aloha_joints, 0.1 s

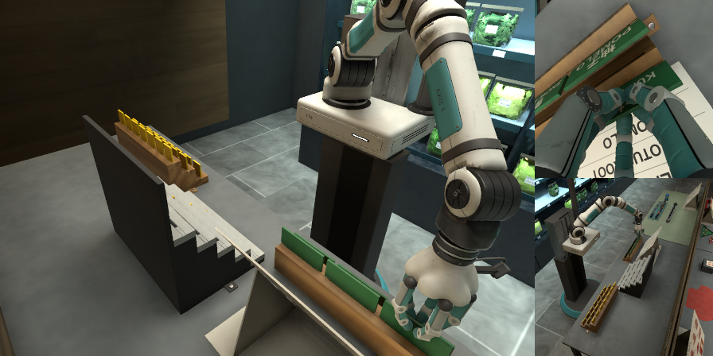R joints -52 47 81 -9 48 57, 487 495 113, 14 0 -99, 99 0 14, 15, tips 0 -11 147, 12 -4 148, 10 14 148, -10 15 147, -12 -5 148. Torso joints 748. Base. Camera 925 573 627, -58 -61 -55, -74 68 3
[-0.901, 0.814, 1.408, -0.150, 0.836, 1.000, 0.09, 0.000, -0.011, 0.147, 0.012, -0.004, 0.148, 0.010, 0.014, 0.148, -0.010, 0.015, 0.147, -0.012, -0.005, 0.148, 0.748, 0.000, 0.000, 0.000]

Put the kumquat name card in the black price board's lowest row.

[-0.901, 0.809, 1.412, -0.150, 0.838, 1.001, 0.00, 0.000, -0.005, 0.147, 0.003, -0.001, 0.149, 0.010, 0.013, 0.147, -0.010, 0.014, 0.146, -0.005, -0.002, 0.147, 0.748, 0.000, 0.000, 0.000]
